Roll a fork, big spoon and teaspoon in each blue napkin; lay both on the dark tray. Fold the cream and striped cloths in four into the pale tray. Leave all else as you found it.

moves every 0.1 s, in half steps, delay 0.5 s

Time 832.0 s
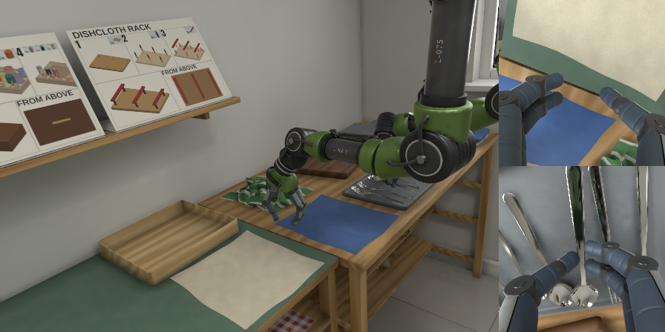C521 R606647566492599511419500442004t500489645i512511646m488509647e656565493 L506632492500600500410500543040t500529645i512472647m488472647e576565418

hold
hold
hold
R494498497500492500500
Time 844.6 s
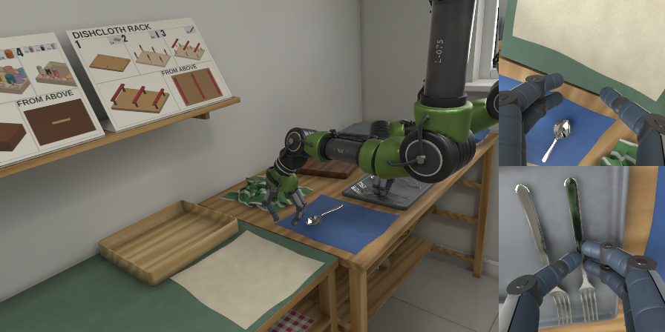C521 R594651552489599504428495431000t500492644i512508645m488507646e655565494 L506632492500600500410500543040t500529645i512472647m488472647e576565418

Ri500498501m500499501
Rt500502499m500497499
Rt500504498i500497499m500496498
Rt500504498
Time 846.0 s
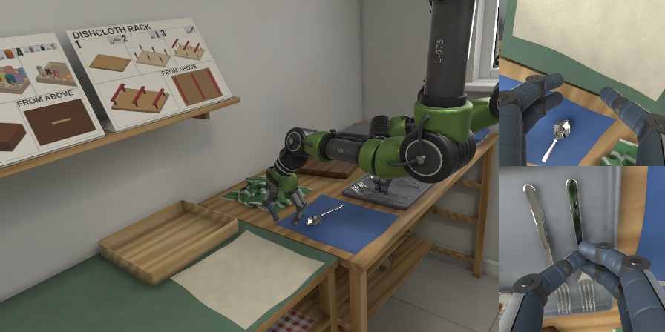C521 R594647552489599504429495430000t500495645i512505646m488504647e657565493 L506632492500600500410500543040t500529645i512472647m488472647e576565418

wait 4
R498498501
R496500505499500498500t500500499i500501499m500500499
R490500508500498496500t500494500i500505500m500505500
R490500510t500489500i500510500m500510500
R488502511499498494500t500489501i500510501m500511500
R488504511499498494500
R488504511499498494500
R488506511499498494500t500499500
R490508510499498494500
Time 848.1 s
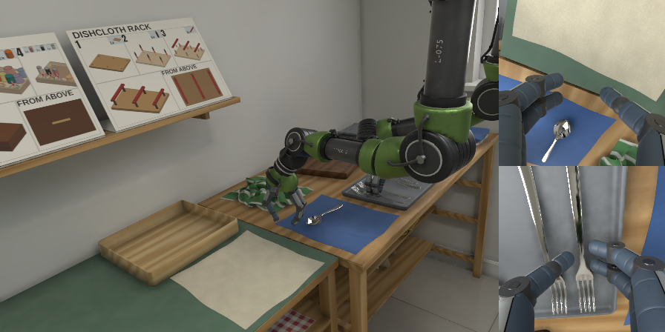C521 R589650557496600502430499429016t500483646i512516647m488516646e648565498 L506632492500600500410500543040t500529645i512472647m488472647e576565418

hold
Rt500505500i500495500m500496500
hold
Rt500505500i500495500m500496500
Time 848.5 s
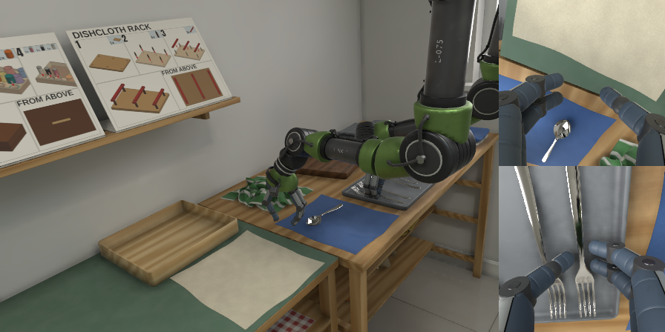C521 R589652557497600503430500429016t500483646i512516647m488516646e646565500 L506632492500600500410500543040t500529645i512472647m488472647e576565418

Rt500505500i500495500m500495500
Rt500505500i500495500
Rt500501500i500499500m500495500
Rt500503498i500497498m500498499
Rt500506497i500495498m500497498
R502500499
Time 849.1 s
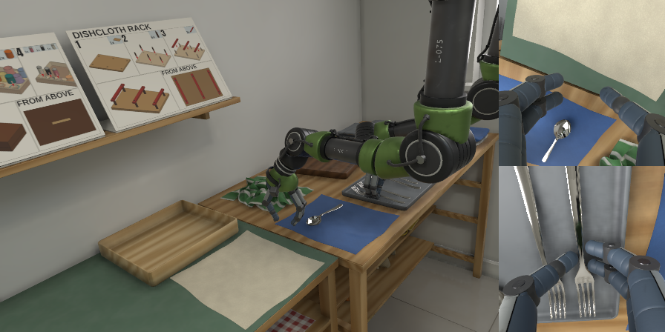C521 R589652557497600503430500429007t500488646i512512647m488513646e646565500 L506632492500600500410500543040t500529645i512472647m488472647e576565418

Rt500507497i500495498m500496498
hold
Rt500506498
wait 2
R502496499
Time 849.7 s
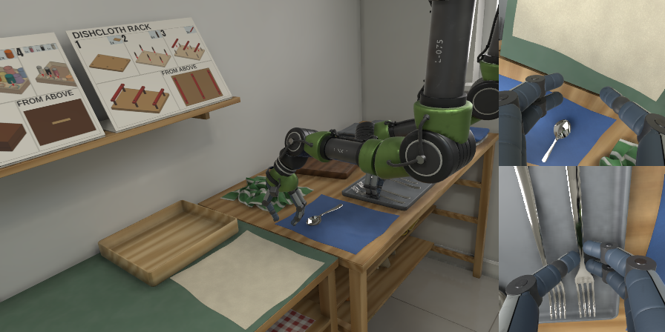C521 R589652557497600502430500429004t500490645i512510647m488511646e646565500 L506632492500600500410500543040t500529645i512472647m488472647e576565418

R502492499
R502488499
R502484499
R502482499
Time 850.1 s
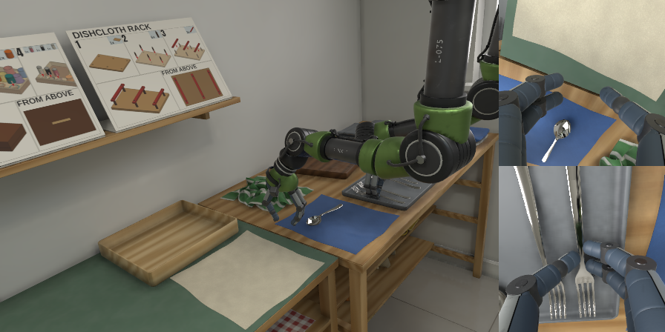C521 R589652557497600503430500429003t500490646i512510647m488511646e646565500 L506632492500600500410500543040t500529645i512472647m488472647e576565418

R502480499
R501478497
R501478497
R501480497
R500480500
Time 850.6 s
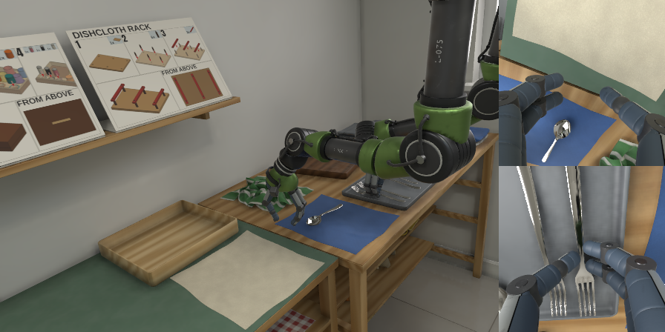C521 R589651557497600502430500429003t500490646i512510647m488511646e646565500 L506632492500600500410500543040t500529645i512472647m488472647e576565418

R502484499
R502486499
R502492499
hold
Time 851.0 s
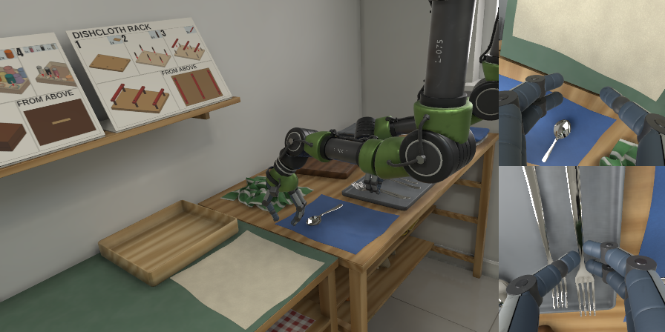C521 R589648557497600503430500429003t500490646i512510647m488511646e647565499 L506632492500600500410500543040t500529645i512472647m488472647e576565418

hold
R495496496500494500500
R489494492500488500500
R481490486500478500500
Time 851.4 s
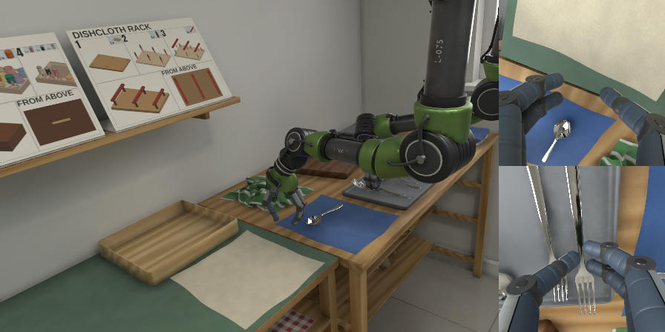C521 R589645557497600503430500429003t500490646i512510647m488511646e648565498 L506632492500600500410500543040t500529645i512472647m488472647e576565418

R471488482500470500500
R467486477500464500500
R461486476500460500500
R460488477500460500500
R459488475501458502500
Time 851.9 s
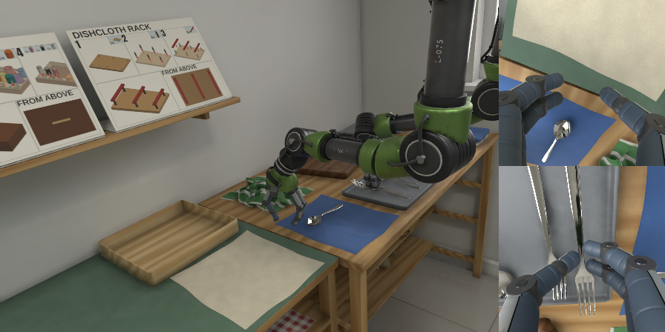C521 R588645557497600502432500427003t500490646i512510647m488511646e648565498 L506632492500600500410500543040t500529645i512472647m488472647e576565418

R457490476501458502500
R457490476501458502500
R456492474500458500500
R456494474500458500500
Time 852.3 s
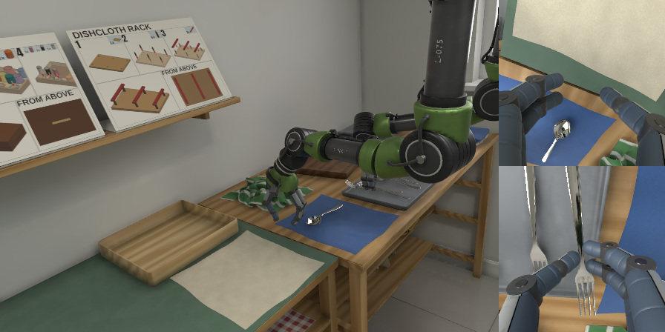C521 R583643554497600502446500416003t500490646i512510647m488511646e648565498 L506632492500600500410500543040t500529645i512472647m488472647e576565418

R455496473498458501500
R453498473498458501500
R450498473498458501500
R448500472501458502500
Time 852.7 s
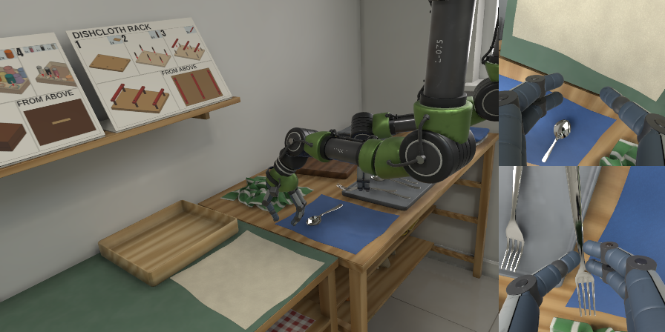C521 R576641550497600501467500406003t500490646i512510647m488511646e648565497 L506632492500600500410500543040t500529645i512472647m488472647e576565418

R444500469501458502500
R442500470501458502500
R440500470500458500500
R440502471500458500500
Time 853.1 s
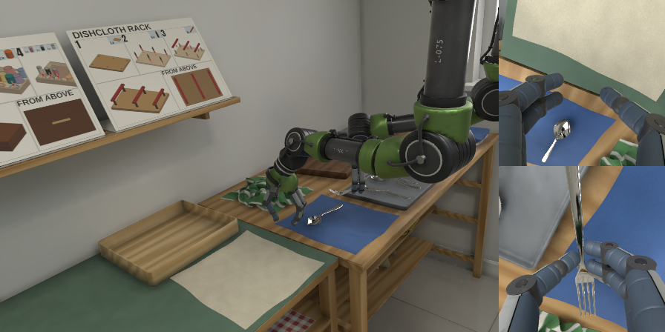C521 R569641546497600500490500401003t500490646i512510647m488511646e647565497 L506632492500600500410500543040t500529645i512472647m488472647e576565418

R442502470500458500500
R444502474498458501500
R450504475499458503500
R452504476499458503500
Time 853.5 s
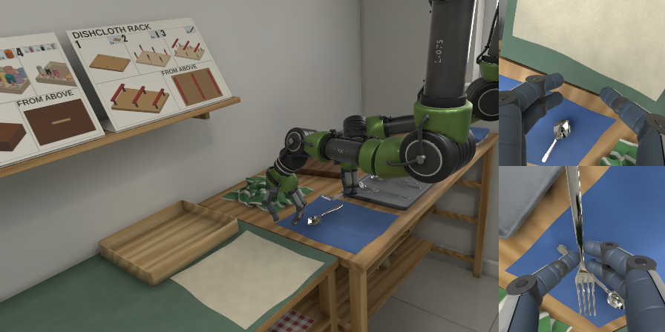C521 R560641541497600500513500401003t500490646i512510647m488511646e644565497 L506632492500600500410500543040t500529645i512472647m488472647e576565418

R461506479501458502500
R464508481500460500500
R472516486500464500500
R478524489500470500500
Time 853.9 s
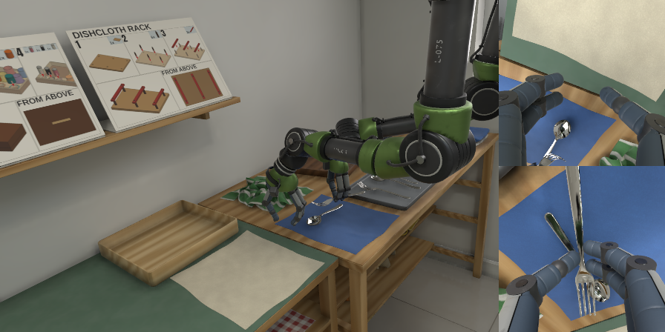C521 R550642536497600499536500407003t500490646i512510647m488511646e639564498 L506632492500600500410500543040t500529645i512472647m488472647e576565418

R486530492499476503500
R493530495499482503500
R498524497
hold
